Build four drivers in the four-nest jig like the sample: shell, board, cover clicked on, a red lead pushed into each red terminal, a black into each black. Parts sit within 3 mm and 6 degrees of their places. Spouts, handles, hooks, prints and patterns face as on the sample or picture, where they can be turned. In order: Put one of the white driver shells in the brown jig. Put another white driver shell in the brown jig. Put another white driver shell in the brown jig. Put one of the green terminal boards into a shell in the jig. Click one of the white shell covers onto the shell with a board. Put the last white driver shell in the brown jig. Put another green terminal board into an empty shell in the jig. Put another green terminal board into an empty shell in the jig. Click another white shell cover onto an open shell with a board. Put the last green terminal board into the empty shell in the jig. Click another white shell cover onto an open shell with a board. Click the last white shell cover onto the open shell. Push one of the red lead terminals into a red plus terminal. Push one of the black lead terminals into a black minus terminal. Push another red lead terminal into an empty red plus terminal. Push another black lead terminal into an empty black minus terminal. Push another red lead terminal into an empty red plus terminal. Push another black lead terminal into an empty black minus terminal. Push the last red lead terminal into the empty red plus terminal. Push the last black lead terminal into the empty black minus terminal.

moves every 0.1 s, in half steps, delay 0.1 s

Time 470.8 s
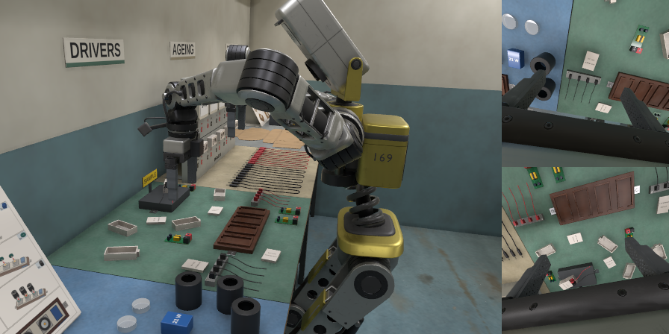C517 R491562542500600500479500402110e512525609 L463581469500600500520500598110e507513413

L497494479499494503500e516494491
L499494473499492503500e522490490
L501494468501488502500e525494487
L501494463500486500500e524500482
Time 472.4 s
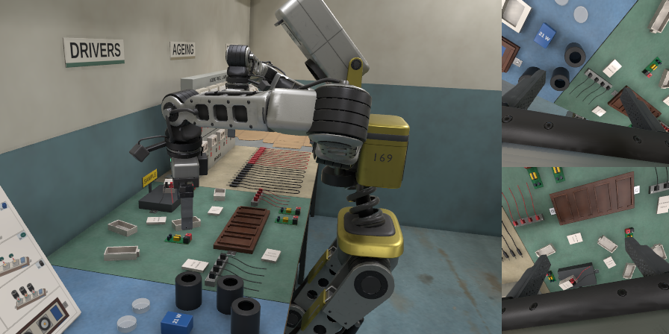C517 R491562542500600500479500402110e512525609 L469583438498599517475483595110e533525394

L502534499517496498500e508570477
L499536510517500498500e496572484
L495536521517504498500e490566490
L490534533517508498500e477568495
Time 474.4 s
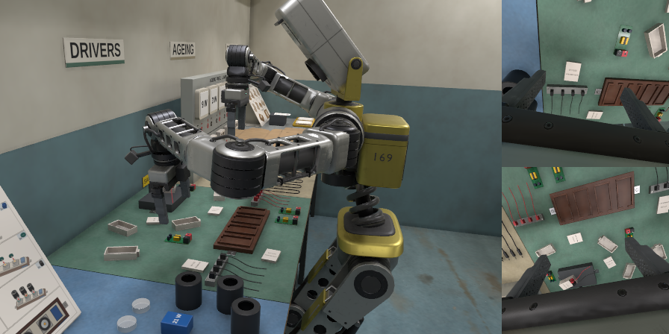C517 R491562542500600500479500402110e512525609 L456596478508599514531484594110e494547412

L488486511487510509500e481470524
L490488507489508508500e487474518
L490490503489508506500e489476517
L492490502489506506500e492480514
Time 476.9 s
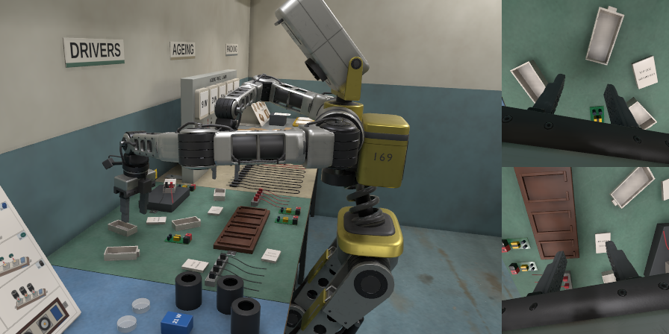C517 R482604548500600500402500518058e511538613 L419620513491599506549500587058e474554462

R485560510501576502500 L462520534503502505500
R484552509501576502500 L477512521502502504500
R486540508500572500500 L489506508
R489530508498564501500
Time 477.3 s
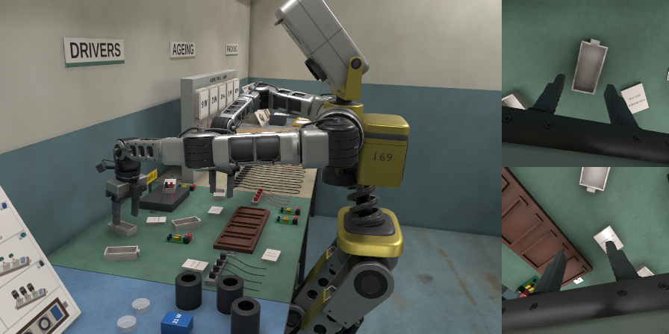C517 R479617550500600501427500568058e510544613 L412625520488599507551500586058e475558473

R492522507498546501500
R494514506500528500500
R496506502500514500500
Re498494496
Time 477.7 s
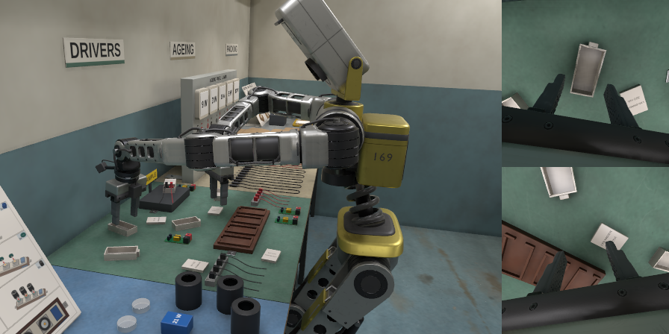C517 R478621551500600500450500587058e510546613 L412625520488599508551500586058e475558472

hold
hold
L501510502
L499520503498500501500
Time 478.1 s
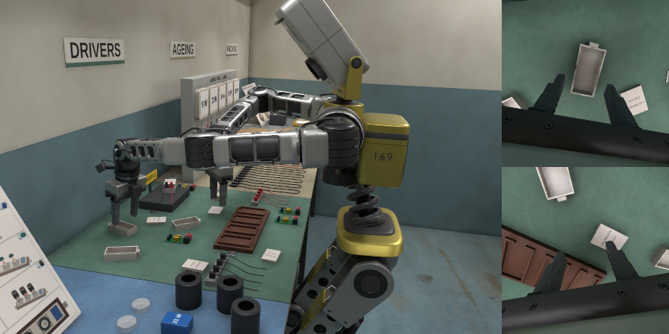C517 R478621551500600500451500587058e510545613 L412625520488599508551500586058e475558473

L499528503
R500500500 L500532500
L500526500
L500516500
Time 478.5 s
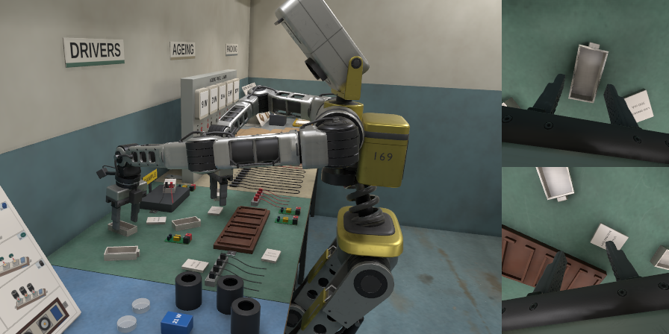C517 R478621551500600500451500587058e510545613 L412631520488599507551501586058e476562475

L500506500
L500502500
hold
hold
L500500500500500500476
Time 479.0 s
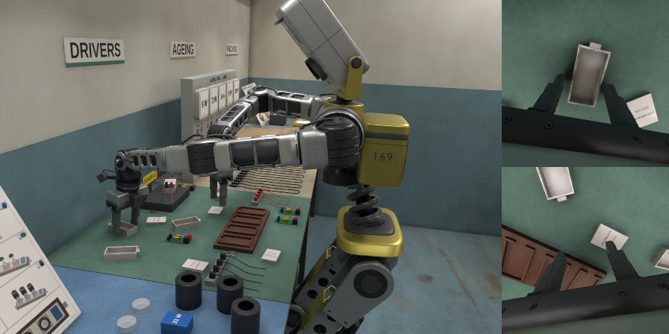C517 R478621551500600500451500587058e510545613 L412632520487599507551501586058e476562476

hold
hold
hold
L500498500
L500488500500500500493
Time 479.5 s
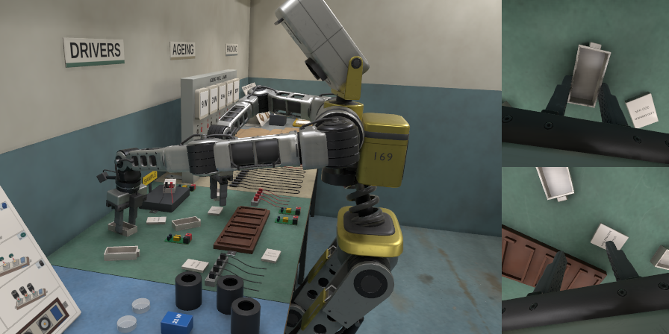C517 R478621551500600500451500587058e510545613 L412632520487599507551501586039e476562476

L502474499500500500504
L514458497
L531452494500496500500
L555464488500494500500e491462425
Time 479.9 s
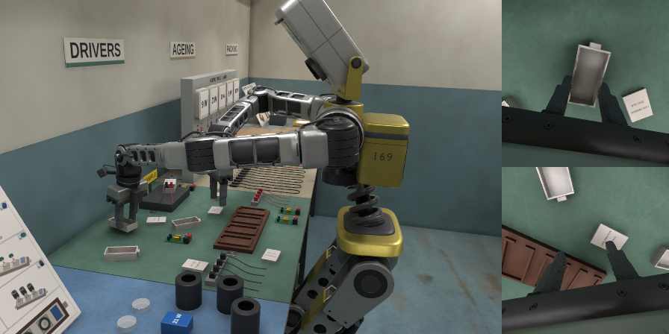C517 R478621551500600500451500587058e510545613 L414626520487599507551501586039e474557468

L577480483501492497500
R498498505 L594488481501490497500
R496498514 L602490479499488498500
R490498524 L607492478499488498500e509478433
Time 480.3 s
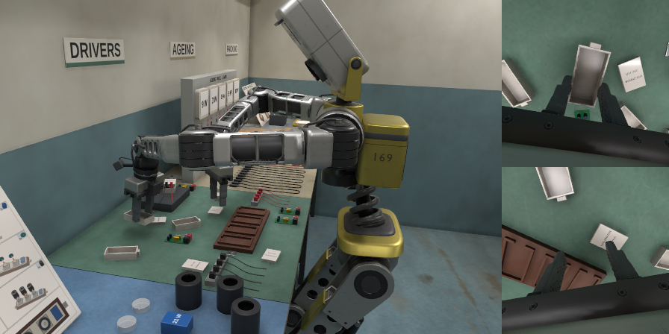C517 R477621552500600500451500587058e510546614 L431621517487599506545501589039e475551451

R481496533 L608494480501488497500e512482443
R475496529 L608496480501490497500e513488452
R471498514 L607500478500490500500e513492457
R467502493 L607502478500488500500e511498467
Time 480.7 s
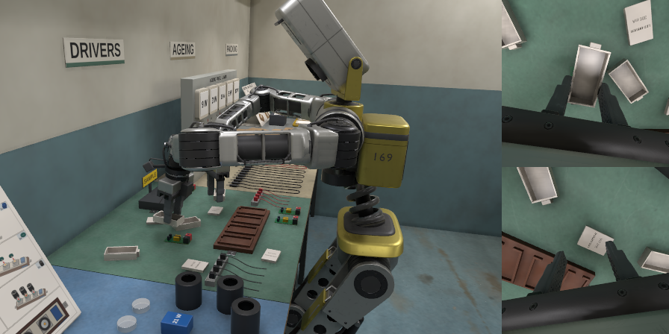C517 R473620557500600500451500587058e511546615 L453620512486599505537500593039e477548440

R463506477 L607506478499488498500e509500475
R459510458 L607510478499488498500e507504483
R454512441 L607512478499488498500e504508486
R453514426 L602512479499490498500e501510493
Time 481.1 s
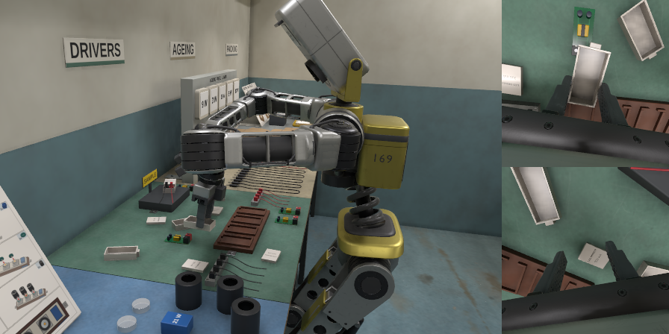C517 R465621551500600500451501587058e505548605 L476621507486599504529500596039e479549435

R454516416 L594512481502490499500
R463514427501500502500 L575512487502492499500
R473510446 L550508491499494498500
R486504471 L525504496
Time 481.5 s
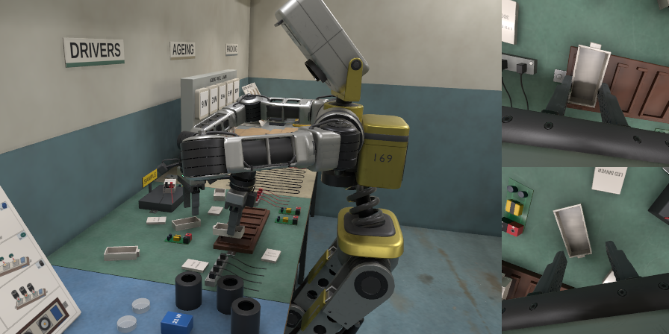C517 R456624535500600500451500587058e499552589 L494623504486599504523500597039e479552436

R496502489 L509502500
L502500499
hold
hold
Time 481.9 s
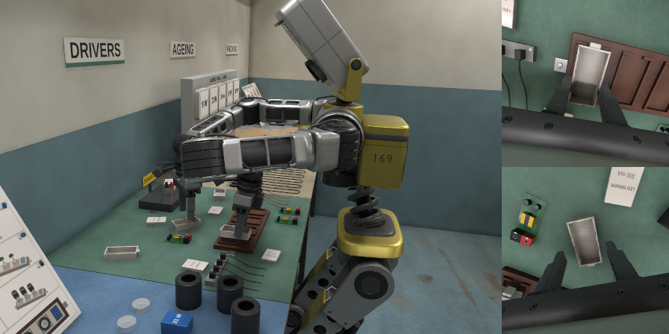C517 R455625533500600500451500587058e499552587 L496624503486599503522500598039e479552436

R498506501 L500504500
R496514500 L501510502501500502500
R496524500 L501514502
R498530501 L500512500
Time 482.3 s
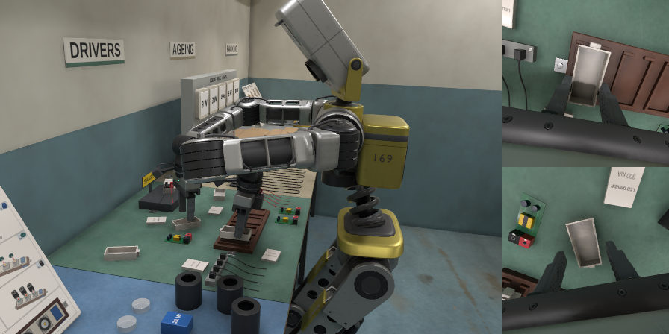C517 R454627533500600500451500587058e499554587 L497625503486599503522500598039e479554436

R500528500 L500510500
R500520500 L500510500
R500512500 L500512500
L500510500
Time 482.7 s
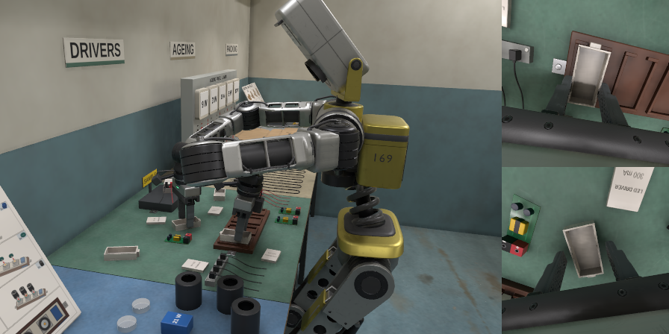C517 R454632533500600500451500587058e499556586 L496627503486599503522500598039e479555437

L500506500
hold
hold
R500498500500502500476 L500500500500500500519
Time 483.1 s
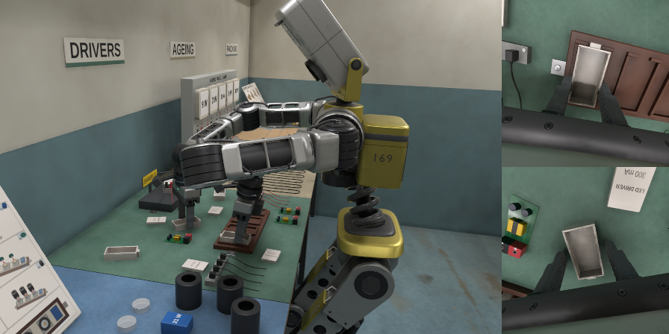C517 R454632533500600500451500587058e499556586 L496629503486599503522500598039e479556437

hold
hold
hold
hold
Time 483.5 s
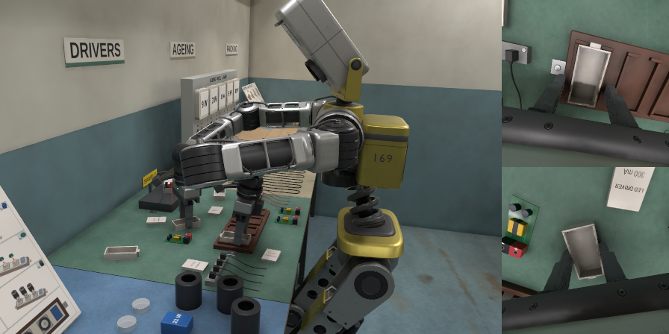C517 R454632533500600500452500588039e499556586 L496629503486599503522500598058e479556437

R500494500500500500493 L500492500
R500480500500500500504 L500480500
R505466504500492500500 L493472495500498500500
R513456507500482500500 L481474485
R526460511499464498500 L459480470499496498500e519474456
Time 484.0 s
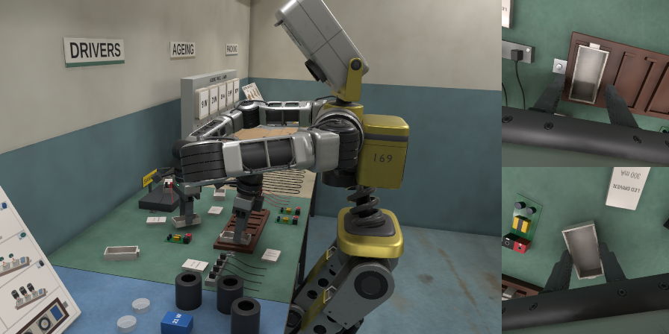C517 R455627533500600500448500586039e499553588 L495624502486599503521500598058e480553434

R544476517501442497500 L434484454500492496500e531474435
R552490520500428500500 L419488448500490496500
R554494516500422500500 L418490449500490496500
R553494510499422498500 L418492454498490496500
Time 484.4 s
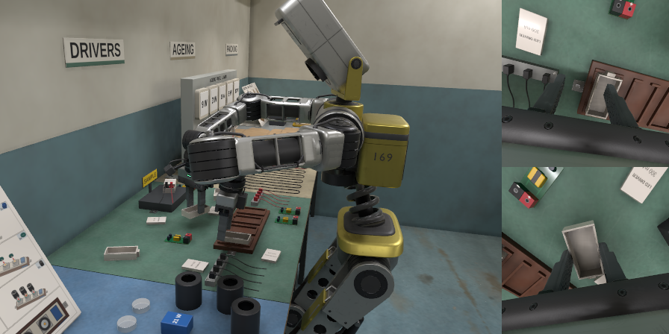C517 R464622537499600500417500555039e502549597 L481621493488599502516500599058e487548421

R552494504501424497500 L418492458498490496500
R550494500502424499500 L421492463500490496500
R548496497500424500500 L422494470501488497500
R549500489499424498500e503492505 L423498476499488498500
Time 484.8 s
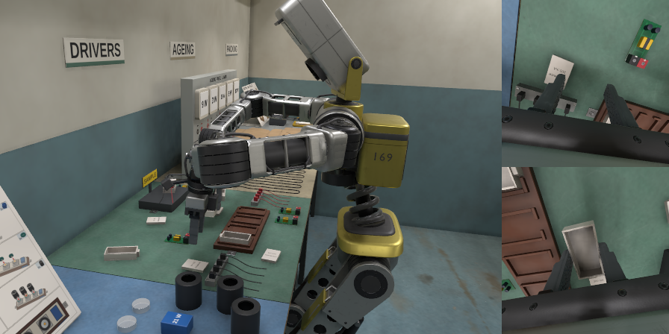C517 R475621537500600500400500501039e504548602 L464619484492600501508500600058e490548417

R546502484499424498500 L424500482498490496500e488496516
R545502478500422500500 L424500486500490496500e482494526
R545504473500422500500 L426502490501490497500
R545508469500424500500 L428506493499490498500
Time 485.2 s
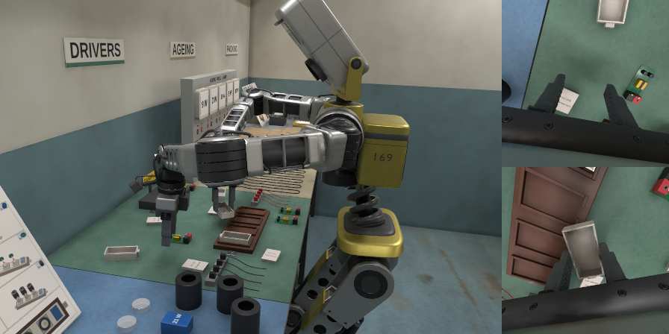C517 R485621534500600500416500446039e503547601 L448620481495600500500500600058e487548421

R542508464499424498500 L428506501498490496500
R541510462501426497500 L430510506500490496500
R535508460500432500500 L431510510501490497500
R527506465500446500500 L434512513501490497500
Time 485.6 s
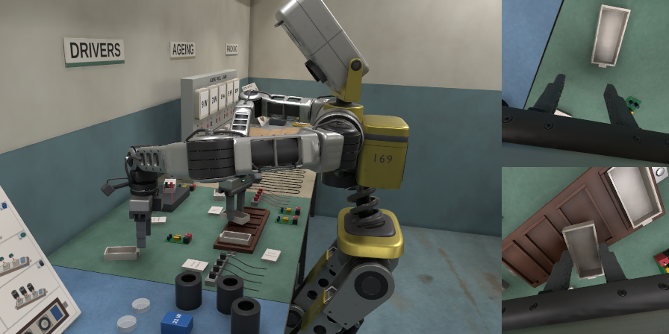C517 R494623526501600500457500410039e501548594 L432621481498600500493500600058e481550431

R517504477500464500500 L442516518501490497500
R509502488500482500500 L454516516e482510551
L468514513500496500500
L483510507
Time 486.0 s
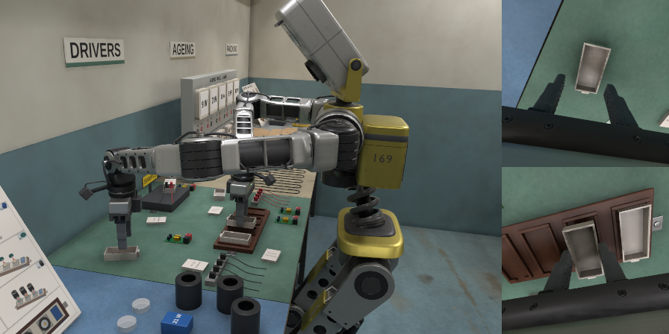C517 R498624522500600500479500402039e500548591 L421624484500600500487500599058e477553442

L495504503500498500500
hold
R500500500
hold
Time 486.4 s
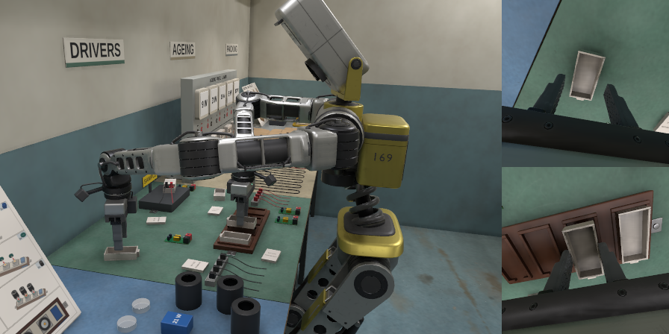C517 R498624522500600500478500402039e500548591 L420625485500600500486500599058e476553443

R500504500 L500506500
R500510500 L500514500
R499514498 L498524501
R499512498 L498530501
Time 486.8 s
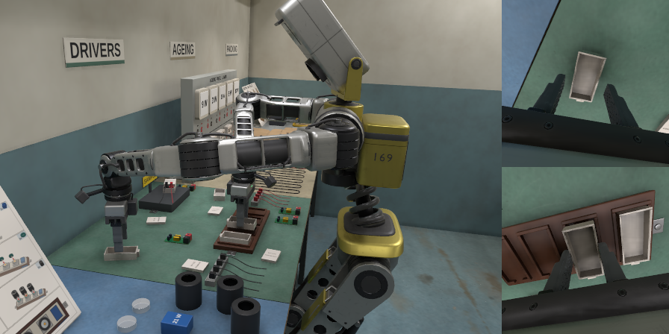C517 R498626521500600500478500402039e500549590 L420628485500600500486500599058e476555444

R500510500 L500528500
R500510500 L500518500
R500510500 L500510500
R500510500
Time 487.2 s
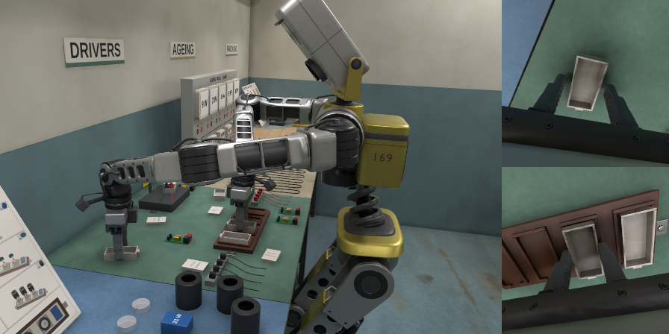C517 R498628521500600500478500402039e500551590 L420632485500600500486500599058e476557445

R500508500
hold
hold
R500502500500500500519 L500500500500500500476
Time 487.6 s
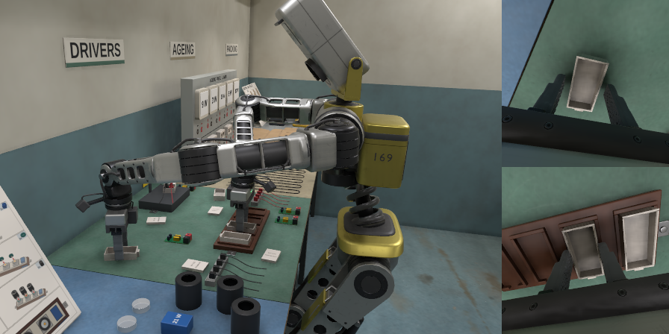C517 R498629521500600500478500402039e500551590 L420632485500600500486500599058e476557445

hold
hold
hold
R500496500 L500498500
R500484500 L500486500500500500493
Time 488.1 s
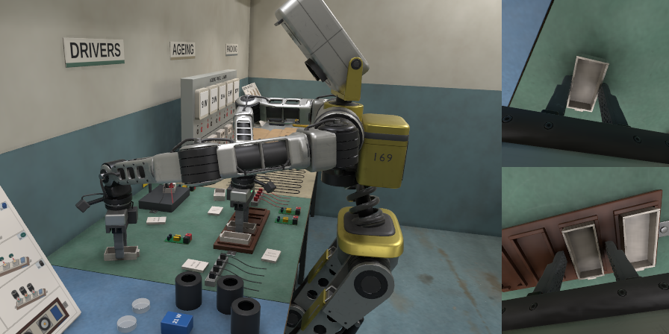C517 R498629521500600500478500402058e500551590 L420632485500600500486500599039e476557445

R499476503500502500500 L501472502500504500504
R493474513500512500500 L510458506500512500500
R486478528499528498489 L524452514500528500500
R473482551498550496500 L542454527500552500500e503466480
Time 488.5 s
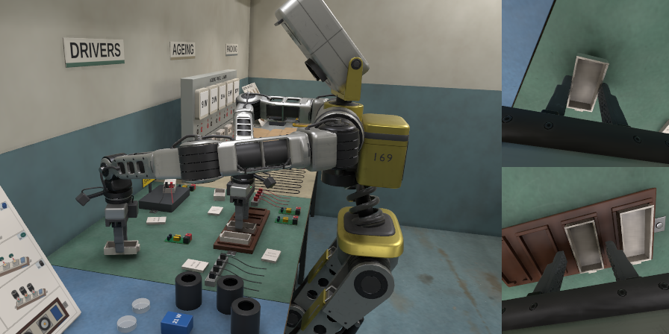C517 R497624523500600500472500404053e501548594 L421625486500600500492500600039e477553442

R466488571497570495500 L559466538499572498500
R460490581496580493500e533488573 L567480543499580498500
R459490579494582494500e538492575 L568488545500582500500
R459492579495580496500e542498568 L567492543500582500500
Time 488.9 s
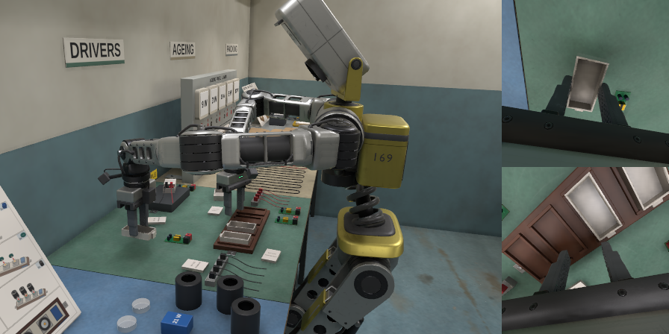C517 R489621538504600496428500430047e507547609 L433619494500600500544500590039e478548439

R459494579494580497500e543500563 L567494543500582500500e498498501
R456494578495580498500 L567496543499580498500e498492508
R456494578495580498500 L566492546500580500500
R459500579493580499500 L567498543499582498500
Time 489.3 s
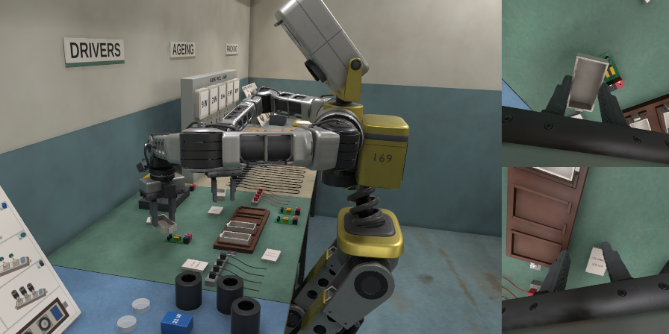C517 R480620555502599490401500483047e516547622 L448617503500600500587501549039e477547440

R454498579494580501500 L565498544499582498500
R455500581495580503500 L567498543500582500500
R454502579493580504500 L567500543502582499500e493496529
R455502581494580506500e531500524 L567502543499582498500e491494534
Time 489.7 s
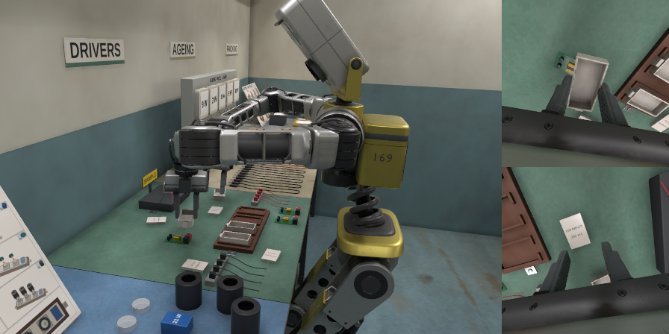C517 R470620572493599486409500542047e525548630 L462617513499600500599501489039e476547444

R454504582496580505500e526498518 L567504543499580498500e491500537
R455506584496580505500e519500515 L567504543500580500500e492502541
R455510584497580506500 L565506544500582500500e492502541
R455508584498580508500 L565506544500582500500e494502547
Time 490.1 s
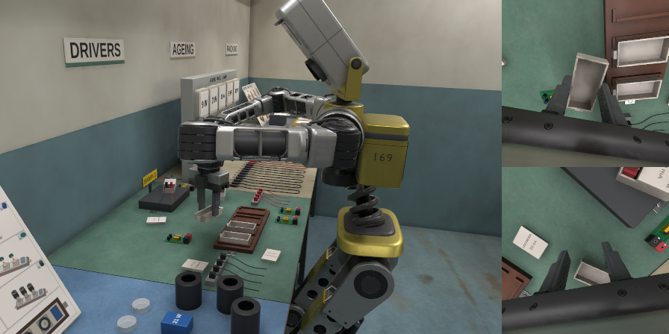C517 R460621590483598489449500586047e530548633 L476618522499600499576500435039e474547453

R456508583499580507500 L567506543502582499500e496502552
R459512579499574507500 L567510543502582499500
R465512569501566506500 L564512543500580500500
R475510550501548506500 L560514540500574500500
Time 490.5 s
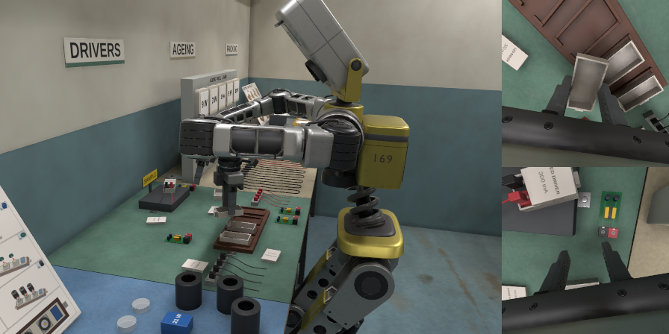C517 R451623608474597501503500600047e529550633 L491620532500600500524500403039e474548465

R487510530501528502500 L555520534500566500500
R494506515501512502500 L539520526500548500500
L522514515500528500500
L510506506500512500500
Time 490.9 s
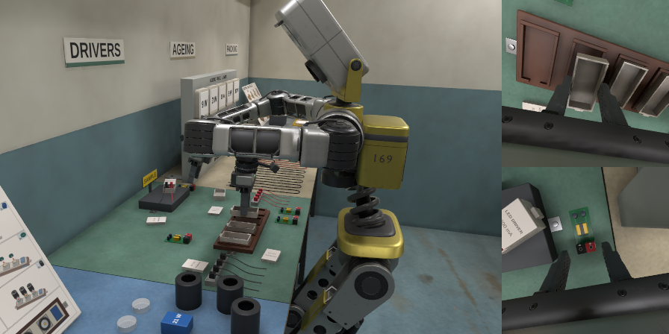C517 R448625613473596506522500598047e529551633 L501623539499600500482500402039e474551474

hold
hold
L500502500
R497502499 L498506501
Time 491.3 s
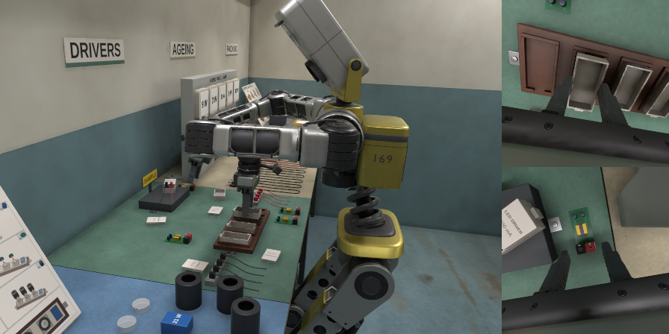C517 R449625613473596506522500598047e529551633 L501624539499600500479500402039e474551474

R494506501 L498512501499500498500
R494514501 L499512503
R496518500 L501510502
R497520499 L500510500
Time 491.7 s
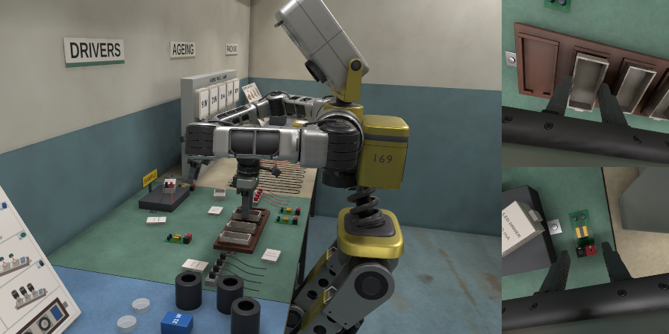C517 R447627613473596506522500598047e528552632 L501626539500600499479499402039e475553475

R497520499 L500512500
R498516501 L500512500
R500510500 L500508500
L500504500
